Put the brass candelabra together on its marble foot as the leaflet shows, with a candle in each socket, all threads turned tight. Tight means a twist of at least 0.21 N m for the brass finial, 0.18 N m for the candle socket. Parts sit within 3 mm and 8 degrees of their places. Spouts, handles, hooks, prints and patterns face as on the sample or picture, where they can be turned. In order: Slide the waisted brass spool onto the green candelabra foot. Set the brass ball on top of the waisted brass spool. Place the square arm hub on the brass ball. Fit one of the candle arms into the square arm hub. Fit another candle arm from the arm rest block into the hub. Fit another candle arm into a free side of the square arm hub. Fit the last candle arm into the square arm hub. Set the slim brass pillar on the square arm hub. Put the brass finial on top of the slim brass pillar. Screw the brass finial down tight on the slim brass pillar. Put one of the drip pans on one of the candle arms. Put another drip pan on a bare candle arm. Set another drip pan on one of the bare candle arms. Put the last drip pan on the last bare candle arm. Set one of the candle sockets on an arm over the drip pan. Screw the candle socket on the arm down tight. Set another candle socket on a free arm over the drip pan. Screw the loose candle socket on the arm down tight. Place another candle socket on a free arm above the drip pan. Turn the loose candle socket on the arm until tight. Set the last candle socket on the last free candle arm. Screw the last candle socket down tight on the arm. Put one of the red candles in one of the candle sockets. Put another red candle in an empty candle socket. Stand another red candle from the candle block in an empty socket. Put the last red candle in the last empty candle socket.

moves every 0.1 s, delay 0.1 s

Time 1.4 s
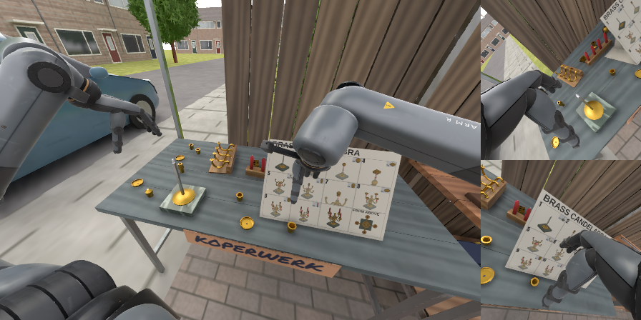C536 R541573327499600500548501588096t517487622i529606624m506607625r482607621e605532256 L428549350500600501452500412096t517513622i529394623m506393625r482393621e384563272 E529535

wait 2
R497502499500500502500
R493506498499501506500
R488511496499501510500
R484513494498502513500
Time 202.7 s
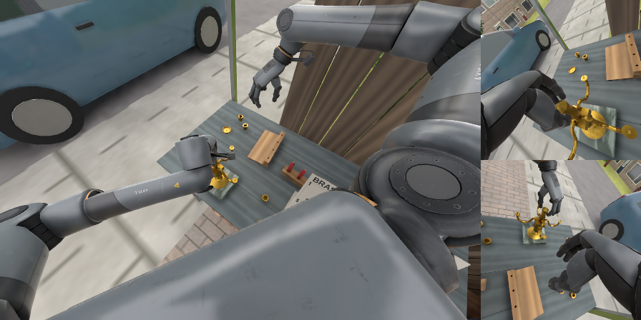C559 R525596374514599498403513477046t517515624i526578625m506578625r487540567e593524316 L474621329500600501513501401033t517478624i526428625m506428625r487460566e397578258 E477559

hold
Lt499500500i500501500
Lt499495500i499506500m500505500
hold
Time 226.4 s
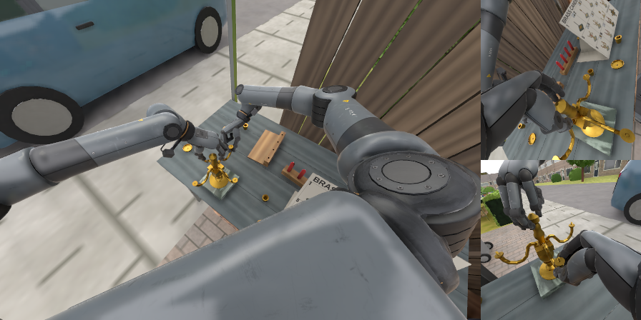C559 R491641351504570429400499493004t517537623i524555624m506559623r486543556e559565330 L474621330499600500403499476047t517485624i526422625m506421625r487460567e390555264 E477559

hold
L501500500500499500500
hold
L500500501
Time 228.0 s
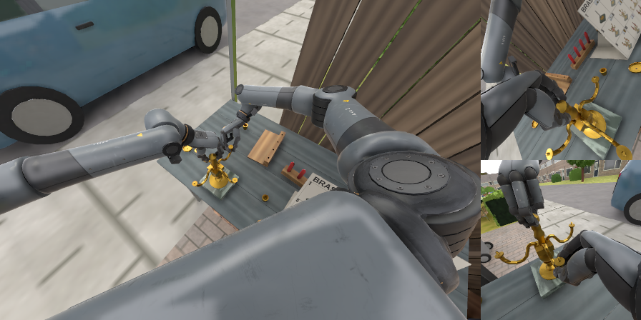C559 R491641350504570429400499493004t517537623i524555624m506559623r486543556e559565330 L474621329500600500408500460026t517474624i525432625m506431625r487460567e388555261 E477559

Lt501484496i499513497m500511497r500500498
Lt503474490i498519494m500516494r500500497
Lt504470488i498520493m500517493
Lt504469488i498520493m500517493r500500497
Lt504470488r500500497
Lr500500497
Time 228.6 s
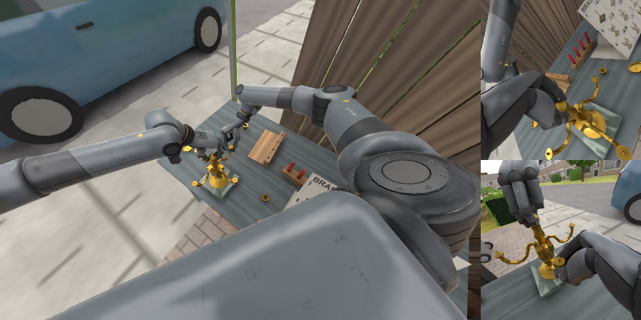C559 R491641350504570429400499493004t517537623i524555624m506559623r486543556e559565330 L474621329500600500408500460022t516472623i525434625m506434624r487460564e388555261 E477559

Lr500500497
hold
L500500500500502500500r500499497
L499500500500513500500
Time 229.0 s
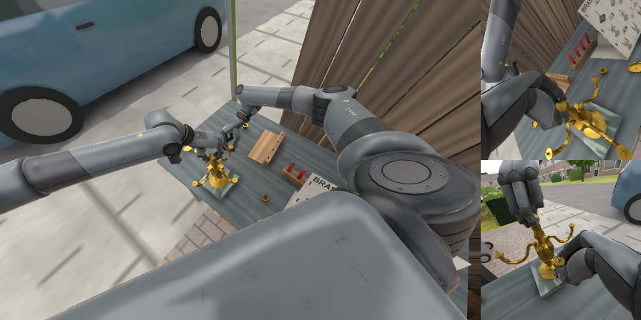C559 R491641350504570429400499493004t517537623i524555624m506559623r486543556e559565330 L474621329500600500408500460021t516472623i525434625m506434624r487460560e388555261 E477559

L499500500500526501500
L499500500500532501500r500499498
L500500500500532500500
L500499499499521499500t497471488i498521493m500514494r500499499
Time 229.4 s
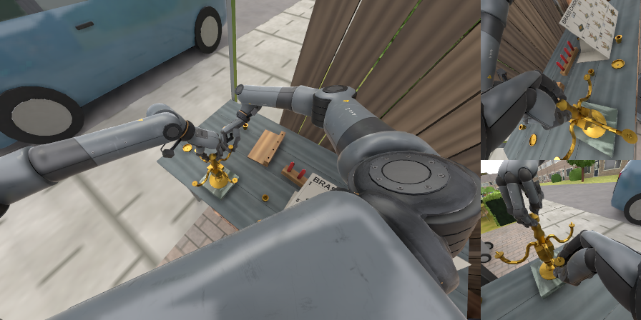C559 R491641350504570429400499493004t517537623i524555624m506559623r486543556e559565329 L474621330500600501401500489020t522471623i525434625m506435624r487458557e392555265 E477559

hold
L499499497500503500500t492471488m500512495
hold
Lt497478493i499517495m500509496
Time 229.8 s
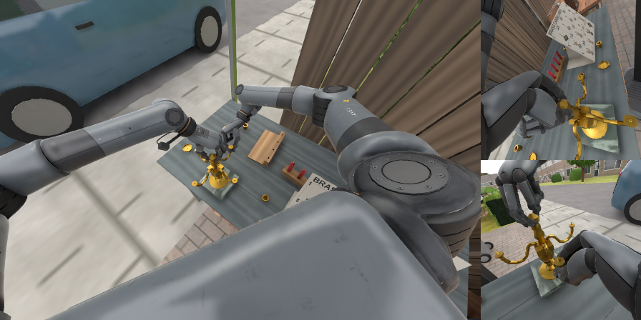C559 R491641350504570429400499493004t517537623i524555624m506559623r486543556e559565329 L474621330501600501400501506019t525471623i525433625m506437624r486457556e394556268 E477559

Lt497492498i500506499m500503499
Lt500501500i500499500m500500499
Lt500501500i500499500m500499500
L500500498t500502500i500499500m500499500
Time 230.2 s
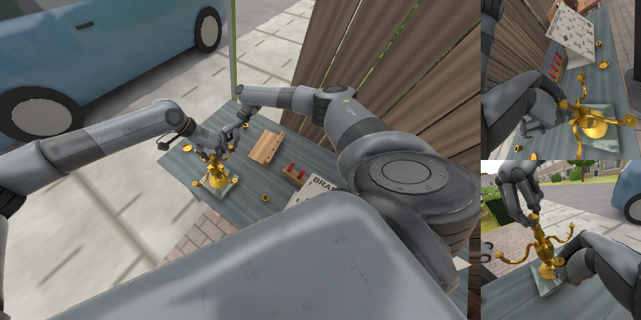C559 R491641350504570429400499493004t517537623i524555624m506559623r486543556e559565329 L474621330501600501400501507023t525472623i525432626m506435625r486457556e394556268 E477559

Lt500502500i500498500m500499500
Lt498506500i501495499m500495499r500501502
Lt495511500i501491499m500488499r500501505
Lt494510500i501492499m500486499r500501505
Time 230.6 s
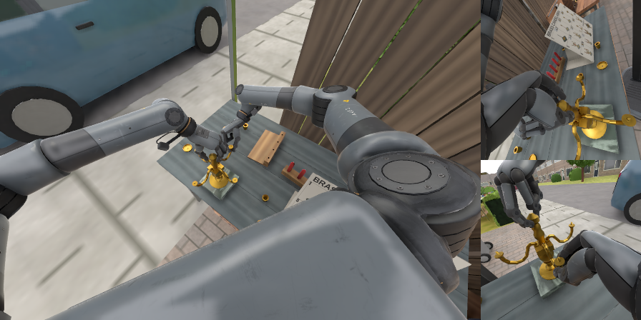C559 R491641351504571429400499493004t517537623i524555624m506559623r486543556e559565330 L474621330501600501400501508031t525476623i526428625m506431624r487458557e394556268 E477559

Lt494506500m500492500r500501506
Lm500499500r500501505
Lm500502501r500501504
Lt499501500
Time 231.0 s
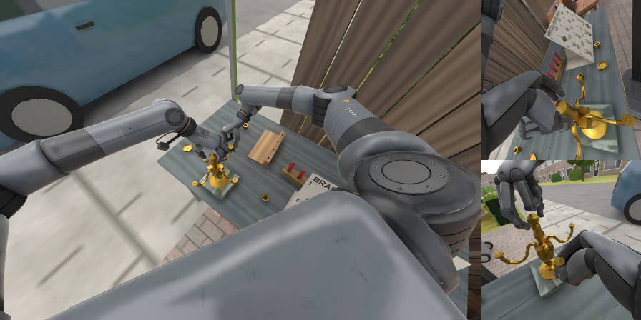C559 R491641351504571429400499493004t517537623i524555624m506559623r486543556e559565330 L474621330501600501400501508047t518484623i526421625m506421624r487460565e394556268 E477559

L500500500r500500501
Lr500500501
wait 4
R501500500500501500500
hold
hold
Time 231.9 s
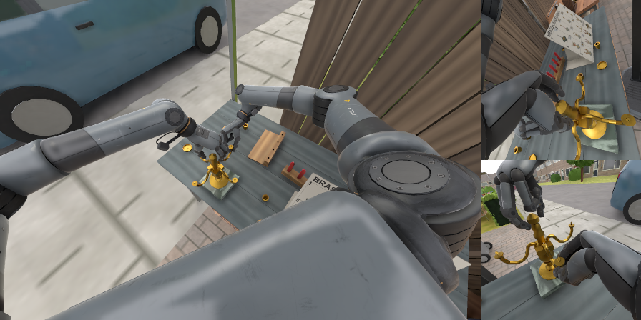C559 R491641350504571429400499494004t517537623i524555624m506559623r486543556e560565330 L474621329501600501400501508047t517485623i526421625m506422625r487460567e395556268 E477559

hold
L500500501500512500500
L500500501500526501500
L500500501500536501500e525500523
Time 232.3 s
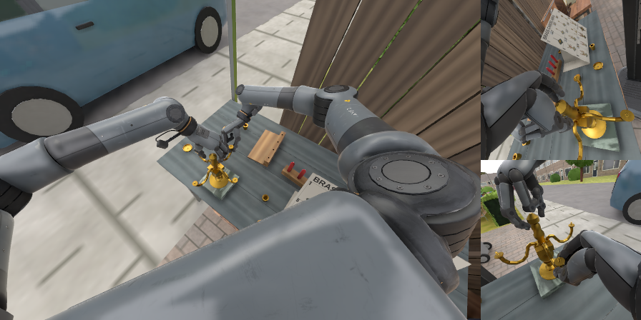C559 R491641351504571429400499494004t517537623i524555624m506559623r486543556e560565330 L474621330501600501402500520047t517485623i526421625m506422625r487460567e396556270 E477559

L501500501500541500500
L501499501499543500500
L500500501499543501500
L500500501500538501500e532495520
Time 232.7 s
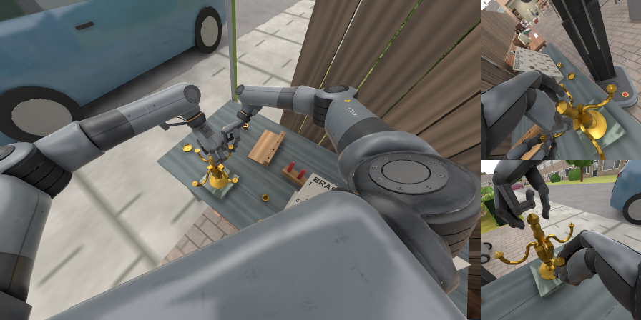C559 R491641350504571429400499494004t517537623i524555624m506559623r486543556e560565329 L474621330501600500431501572047t517485623i526421625m506422625r487460567e408557279 E477559

L500500501500531501500
L500499501500518500500
L500500500
hold
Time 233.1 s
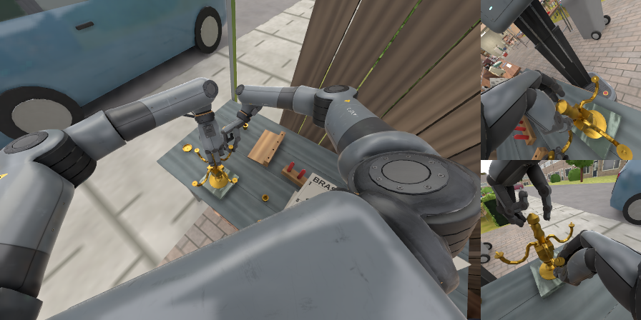C559 R491641350504571429400499494004t517537623i524555624m506559623r486543556e560565329 L474621330501600500462500592047t517485623i526421625m506422625r487460567e418556285 E477559

R500500501
Lt499497500i500503500m500503500
Lt499495500i500505500m500505500
Lm500505500
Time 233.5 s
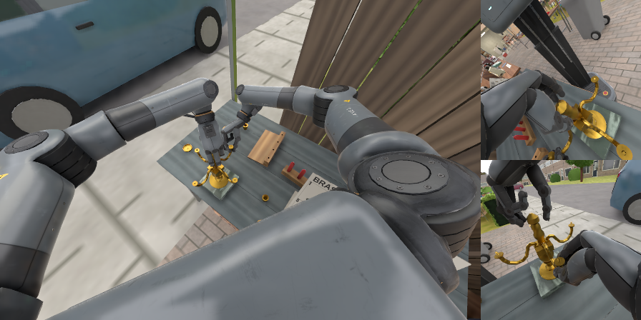C559 R491641350504571429400499494004t517537623i524555624m506559623r486543556e560565330 L474621330501600500461500592044t517484623i526423625m506423625r487460567e418556285 E477559

Lt500496500i500505500m500505500
Lt500497500i500505500m500505500
Lt500497500i500505500m500506500
Lt500497500i500505500m500506500
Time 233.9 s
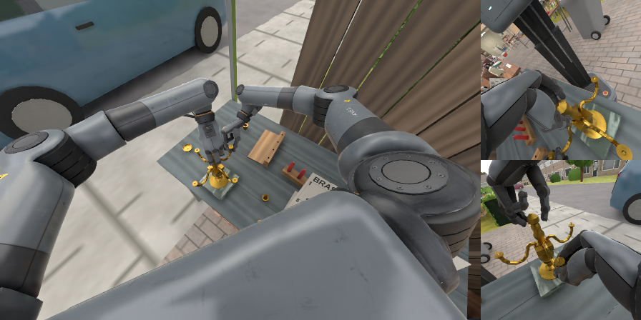C559 R491641350504571429400499494004t517537623i524555624m506559623r486543556e560565330 L474621330501600500461500592033t517479623i526429625m506430625r487460567e418556285 E477559

Lt500496500i500505500m500506500
Lt500496500i500505500m500500499
Lt500496500i500499500
Lt500499500i500499500
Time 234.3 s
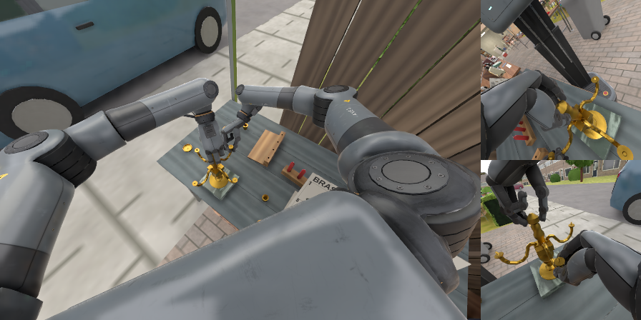C559 R491641351504571429400499494004t517537623i524555624m506559623r486543556e560565330 L474621330501600500461500592026t517475623i525433625m506432625r487460567e418556285 E477559

Lt501490498i499507498m500508498r500500499
Lt502479493i499514496m500515495r500500497
Lt503470488i499518494m500518493
Li499516495m500516494r500500497
Li499516495m500516494r500500497
Lt504471489r500500497
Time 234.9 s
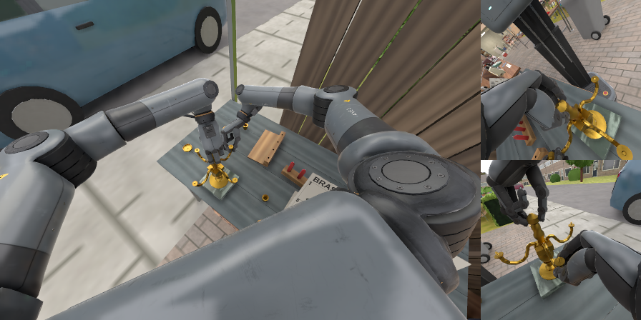C559 R491641350504571429400499494004t517537623i524555624m506559623r486543556e560565330 L474622330501600500461500592022t516472623i525434624m506434624r487460563e418556285 E477559

Lr500500497
hold
L500500500500499500500r500499497
L500500500500489500500
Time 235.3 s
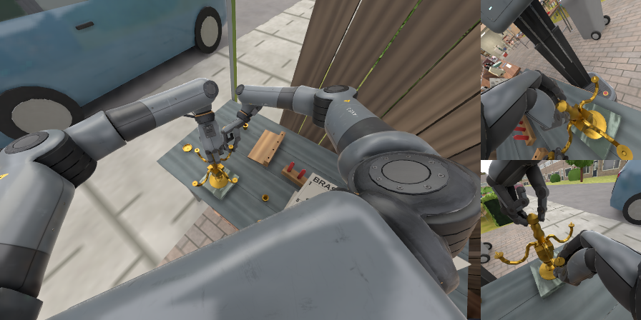C559 R491641350504571429400499494004t517537623i524555624m506559623r486543556e560565330 L474622330501600500461500592022t516472623i525434624m506434625r487460560e418556285 E477559

L500500500500477501500
L500500500500469500500r500499499e475500486
L501500500501465500500
L501500501501466500500t510471489m500518492r500499499
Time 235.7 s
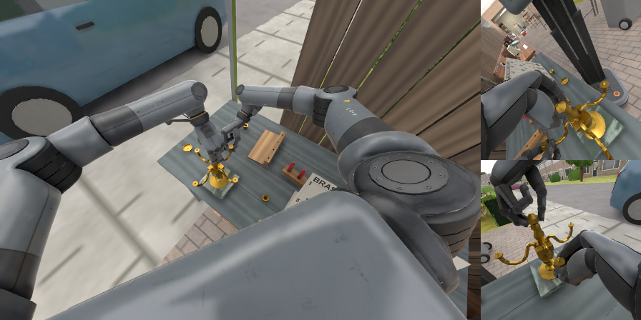C559 R491642351504571429400499494004t517537623i524555624m506559623r486543556e560565330 L474622329500600500432500574021t510472622i525436624m506433625r487458557e412557282 E477559

L502499502501470500500
Rt501511497 L502499503500481499500t516470489i499512496m500519492r500499499
hold
hold
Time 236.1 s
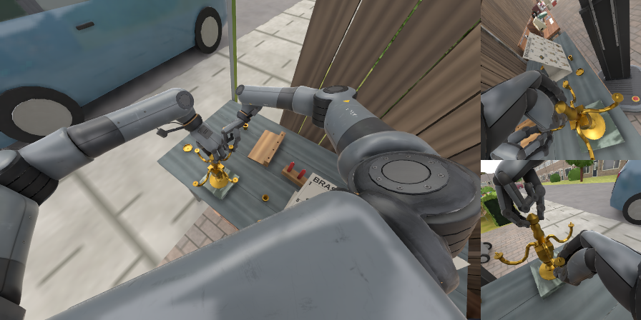C559 R491642351504571429400499494003t517537623i524555624m506559623r486543556e560565330 L474622329501600500412501547021t511472622i525437624m506433625r486457556e403558276 E477559

hold
hold
L499500500501483501500
L499500499500467501500e476494481
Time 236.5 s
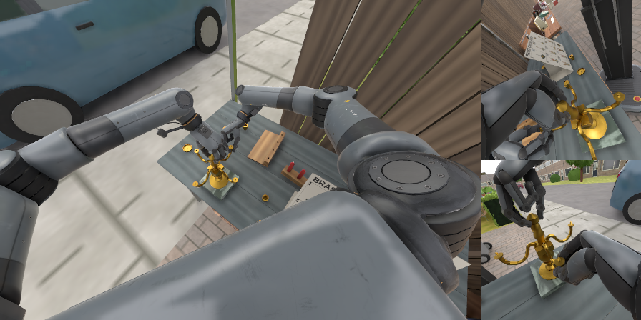C559 R491642350504570429400499494003t517537623i524555624m506559623r486543556e560565329 L474622330500600500410500544021t518473623i525435625m506435625r486457556e403558275 E477559

L499500499500461500500t505470489i499516495m500515493
L499500499500464499500
L499500499500477499500
L500500499500491500500
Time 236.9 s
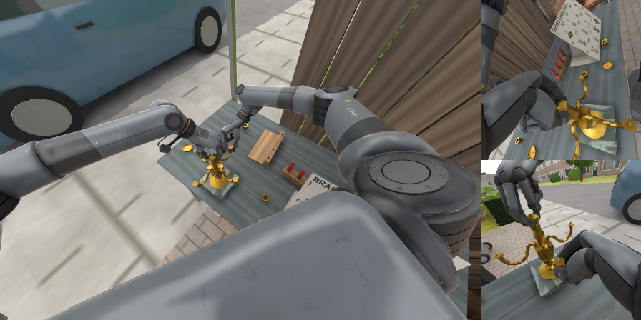C559 R491641350504570429400499494003t517537623i524555624m506559623r486543556e560565329 L474621330500600500400500494021t518472623i525434625m506435625r486457556e393555267 E477559

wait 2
Lt504477493i499512496m500512495
Lt501492498i500504499m500504498
Lt500501500i500499500m500499500
Lt500501500i500499500m500499500
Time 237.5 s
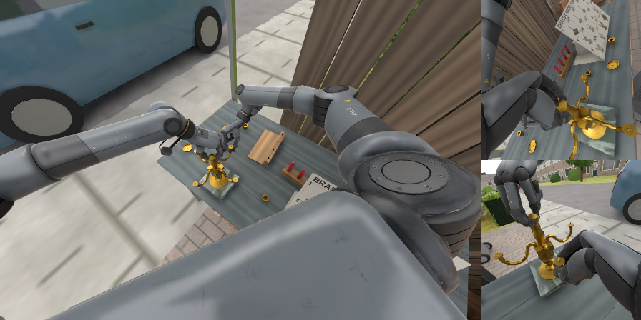C559 R491641350504570429400499494003t517537623i524555624m506559623r486543556e560565329 L474621330500600500400500491023t518473623i525434625m506434625r486457556e392554266 E477559

Lt500502500i500498500m500499500
Lt500502500i500498500m500498500
Lt500505500i500495500m500495500r500501502
Lt500509500i501490500m500488499r500501505
Lr500501505
L500500500m500494500r500501505
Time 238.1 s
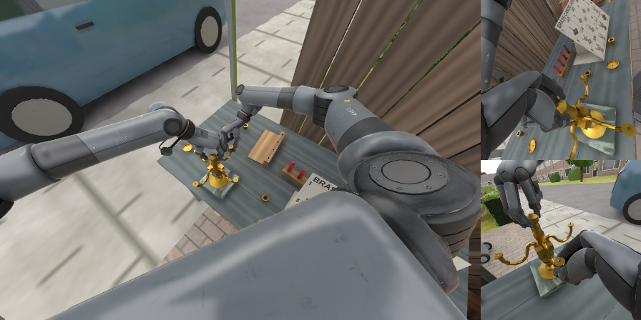C559 R491641350504571429400499494003t517537623i524555624m506559623r486543556e560565329 L474621329500600500400500491036t517479623i526427625m506427625r487458558e392554266 E477559

Lm500499500r500501505
Lr500501504
Lr500501503
hold
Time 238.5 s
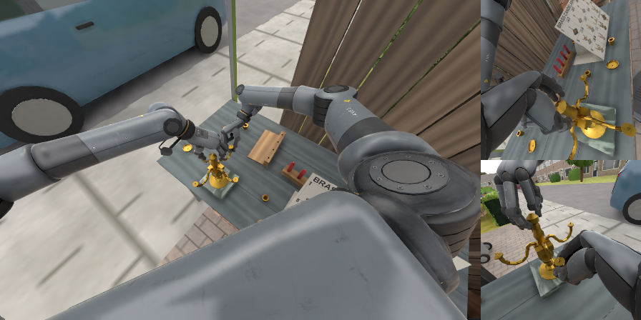C559 R491641350504571429400499494003t517537623i524555624m506559623r486543556e560565329 L474621329500600500400500491047t517484623i526421625m506421624r487459565e392554266 E477559

Lr500500501
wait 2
R499500501500498500500
R497500502500496500500
hold
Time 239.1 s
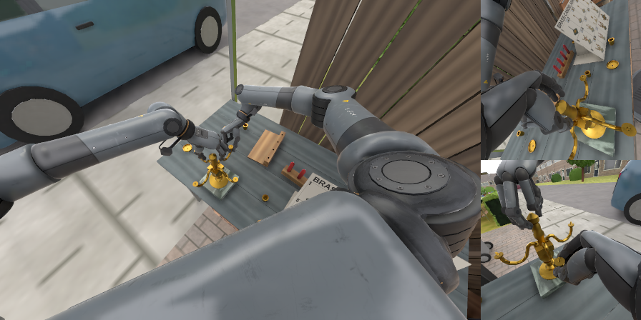C559 R490641351505570429400499492003t517537623i524555624m506559623r486543556e559565330 L474621329500600500400500491047t517484623i526421625m506421624r487460566e392554266 E477559

hold
hold
hold
Lt500495500i500505500m500505500
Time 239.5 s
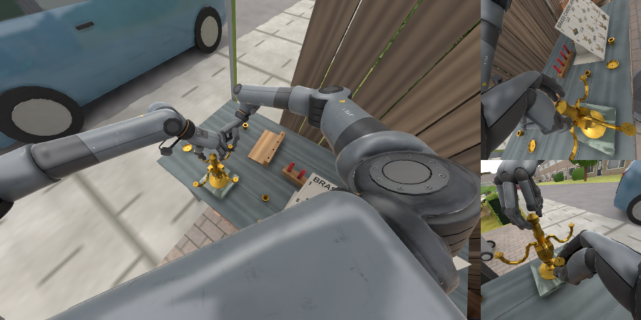C559 R490641351506571429400499490003t517537623i524555624m506559623r486543556e557565330 L474621329500600500400500491047t517484623i526421625m506421624r487460566e392554266 E477559

hold
Li499505500m500505500
Lt500496500i499506500m500505500
Li499506500m500505500
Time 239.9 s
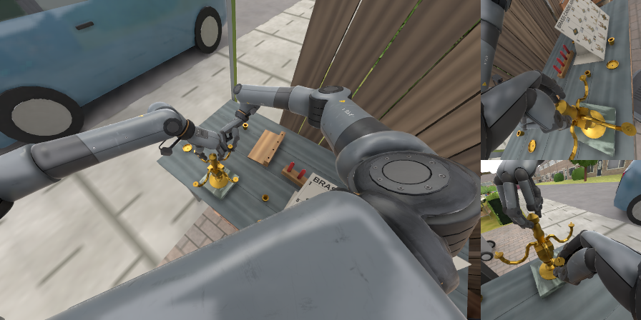C559 R490641351506571429400499490003t517537623i524555624m506559623r486543556e557565330 L474621329500600500400500491037t517480623i526427625m506427624r487460566e392555266 E477559

Lt500497500i499506500m500505500
Lt500497500i499506500m500505500
Lt500497500i499506500m500505500
Lt499496500i500501499m500499500
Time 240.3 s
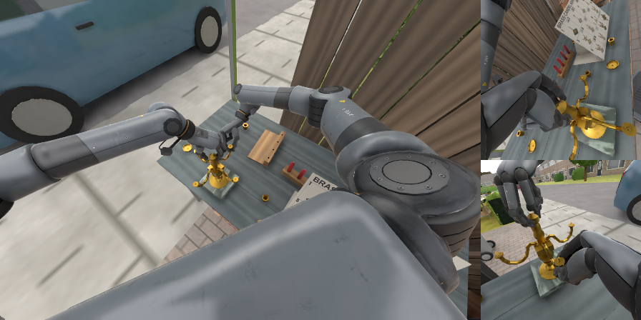C559 R490641351506571429400499490003t517537623i524555624m506559623r486543556e557565330 L474621329500600500400500491027t517476623i525433625m506432625r487460566e392554266 E477559

Lt499496500i500500499m500499500
Lt500496499i499506499m500504499
Lt502485496i499513497m500511497r500500498
Lt503474491i498519494m500516494r500500497
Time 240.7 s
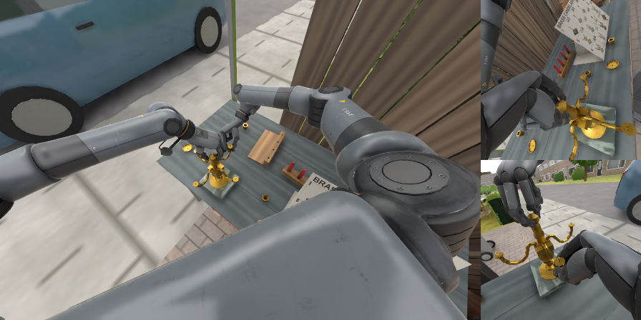C559 R490641351506571429400499490003t517537623i524555624m506559623r486543556e557565330 L474621329500600500400500491024t517474623i525434625m506432625r487460566e392554266 E477559

Lt503471489i498520493m500516493
Lt503470488m500516493r500500497
Lt503470489r500500497
hold
Lr500500497
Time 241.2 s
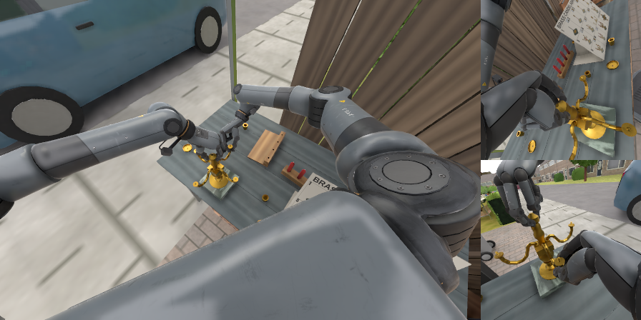C559 R490641351506571429400499490003t517537623i524555624m506559623r486543556e557565330 L474621329500600500400500491021t517473623i525435625m506434624r487459562e392555266 E477559

hold
L499500501500505500500
L499500501500515500500r500499498
L499500501500525500500
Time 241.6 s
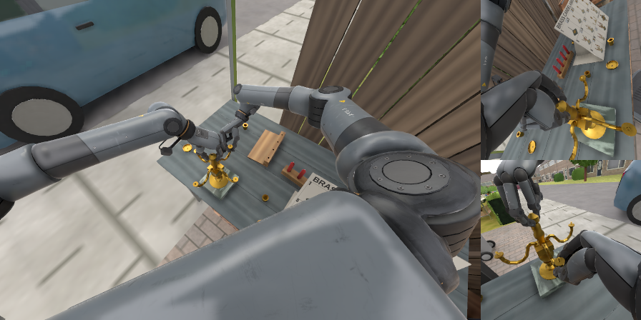C559 R490641351506571429400499490003t517537623i524555624m506559623r486543556e557565330 L474621329500600500400500493021t517473623i525435625m506434624r487459559e392555266 E477559

L499500501500531500500e519502519
L499500502500532500500r500499498
L499500502500530500500
L499500501500522500500
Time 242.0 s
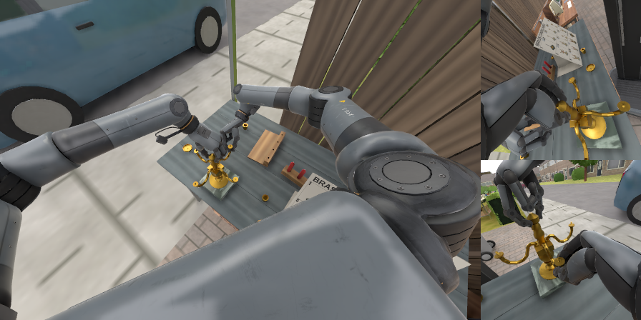C559 R490641351506571429400499490003t517537623i524555624m506559623r486543556e557565330 L474621329500600500406500533021t518473623i525435625m506435624r487458557e399556273 E477559

hold
L500500501500503500500
hold
hold
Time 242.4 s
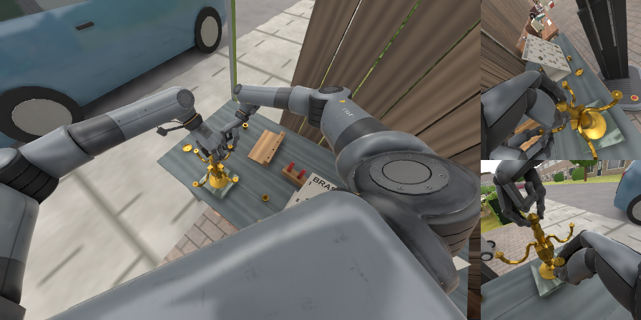C559 R490641351506571429400499490003t517537623i524555624m506559623r486543556e557565330 L474621329500600500414500550021t518473623i525435625m506435624r486458556e403557276 E477559

L499500501500509500500
L499500501500519500500
L500500502500523500500e518495513
L500500501500522500500
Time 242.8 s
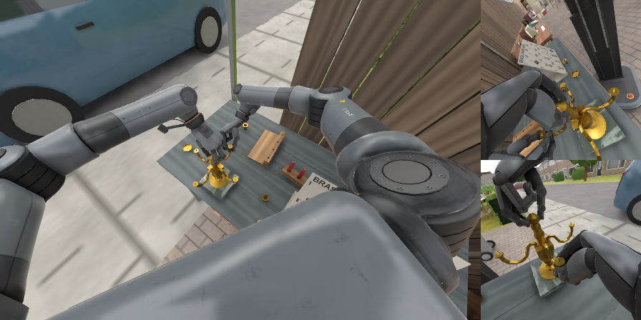C559 R490641351506571429400499490003t517537623i524555624m506559623r486543556e557565330 L474621330500600500421500561021t518473623i525435625m506435624r486458556e406557278 E477559

L499500501500514500500
hold
hold
L499500501500513500500t499471489m500515494r500499500
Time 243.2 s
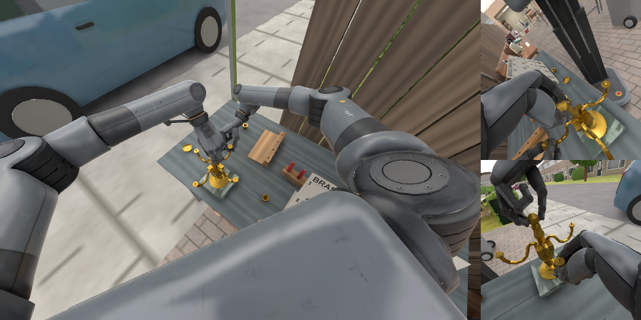C559 R490641351506571429400499490003t517537623i524555624m506559623r486543556e557565330 L474622330500600500435500576021t520473623i525435625m506435624r486458556e411556282 E477559

L499500501500524500500
L500500501500519500500
hold
hold
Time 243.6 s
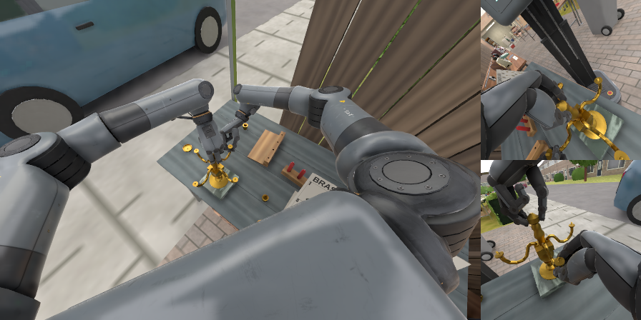C559 R490641351506571429400499490003t517537623i524555624m506559623r486543556e557565330 L474622330501600500452500588021t520473623i525435625m506435625r486457556e416556284 E477559

L499500501500513500500
L499500501500524500500
L500500501500519500500t497471488
hold
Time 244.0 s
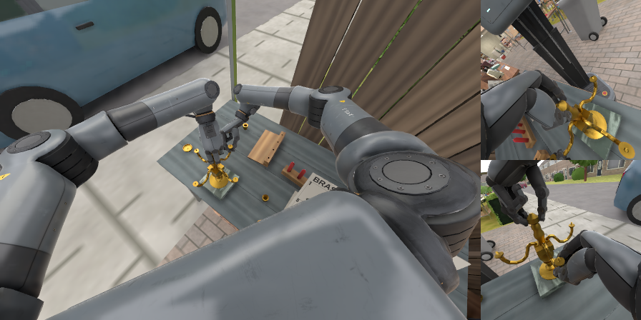C559 R490641351506571429400499490003t517537623i524555624m506559623r486543556e557565330 L474622330501600500468500595021t520473623i525435625m506435625r486457556e420556286 E477559

hold
Lt498478492i499515495m500511495
Lt499492499i500505499m500504499
Lt500501500i500499500m500499500
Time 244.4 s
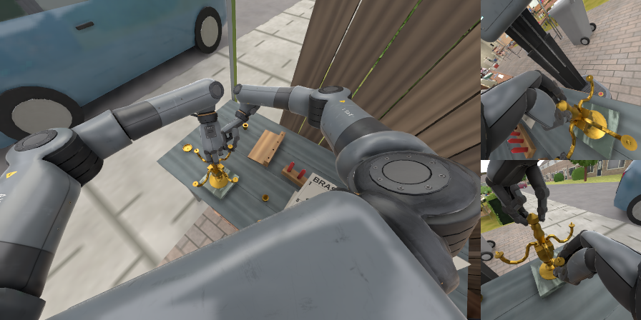C559 R490641351506571429400499490003t517537623i524555624m506559623r486543556e557565330 L475622330501600500474500597021t521472623i525435625m506435625r486457556e421556286 E477559

L499500501t500501500i500499500m500499500
Lt499501500i500499500m500498500
Lt499502500i500498500m500498500
Lt499506500i501494500m500495500r500501502
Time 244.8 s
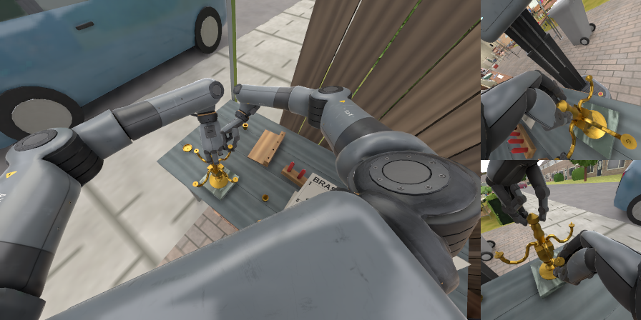C559 R490641351506571429400499490003t517537623i524555624m506559623r486543556e557565330 L474622330501600500475500597026t521475623i525432625m506432625r486457556e421556286 E477559

Lt498510500i501488499m500489499r500501505
Lt497509500i501490499m500489499r500501505
Li500495499m500494499r500501505
Lt498502500m500499500r500501505
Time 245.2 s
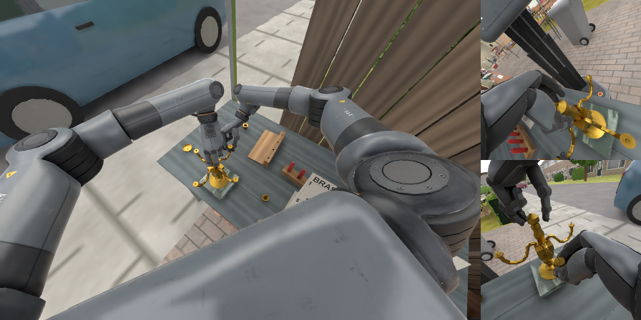C559 R490641351506571429400499490003t517537623i524555624m506559623r486543556e557565330 L474622330501600500475500597046t518484623i526421625m506422624r487458561e421556286 E477559

Lr500501504
Lr500501503
Lr500501502
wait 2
R501500500
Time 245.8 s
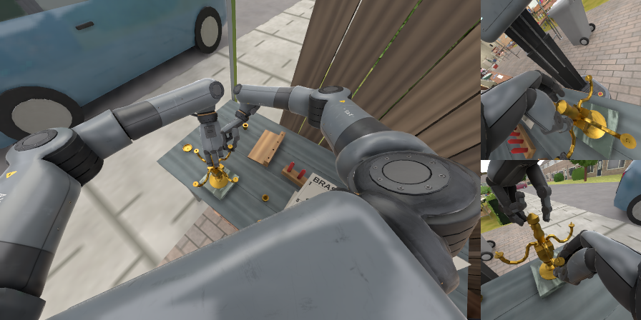C559 R490641351506571429400499490003t517537623i524555624m506559623r486543556e557565330 L474622330501600500475500597047t517485623i526422624m506422624r487460567e421556286 E477559

R501500500500501500500
hold
hold
Lt500497500i500502500m500502500
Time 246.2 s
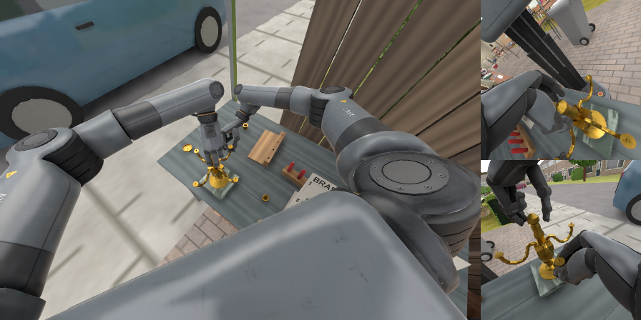C559 R490641351505571429400499491003t517537623i524555624m506559623r486543556e558565330 L474622330501600500475500597047t517485623i526422624m506422624r487460567e421556286 E477559

Lt500495500i500504500m500505500
Li500504500
Lt500496500i500504500m500505500
Rt500511496i500497499m500493498 Lt500496500i500504500m500505500
Li500504500m500505500
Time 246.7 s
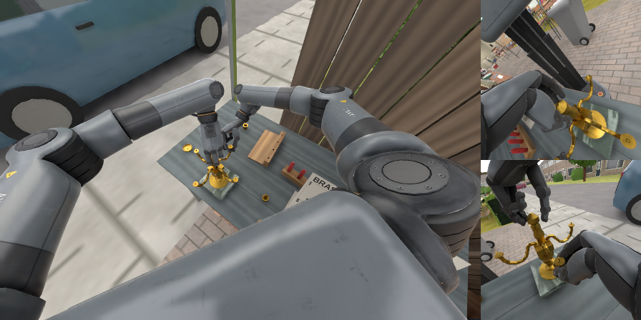C559 R490641351505571429400499491003t517537623i524555624m506559623r486543556e558565330 L474622330501600500475500597037t517480623i526426624m506428624r487460567e421556286 E477559

Lt500496500i500504500m500505500
Lt500496500i500504500m500505500
Lt500496500i500504500m500500501
Lt500496500i500504500m500499500
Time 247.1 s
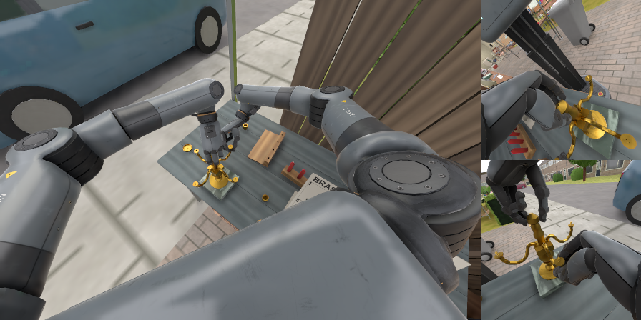C559 R490641351505571429400499491004t517537623i524555624m506559624r486543556e558565330 L474622330501600500475500597027t517475624i526431624m506432625r487460567e421556286 E477559

Lt500499500i500504500
Lt500495499i500502500m500505499
Lt501483495i499507498m500510497r500499498
Lt503472490i499513496m500515494r500500497
Li499513496
Lt502480494i499510497m500511496r500500497
Lr500500497
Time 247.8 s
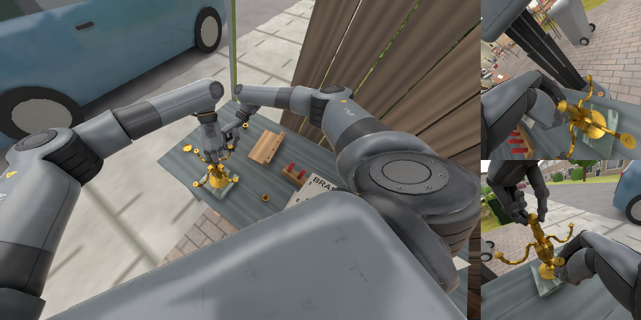C559 R490641351505571429400499491004t517537623i524555624m506559624r486543556e558565330 L474622330501600500475500597022t517472623i525434624m506434624r487460564e421556286 E477559

Lr500500497
Lr500500497
L500500500500498500500
L500500500500487501500r500499497e491498496
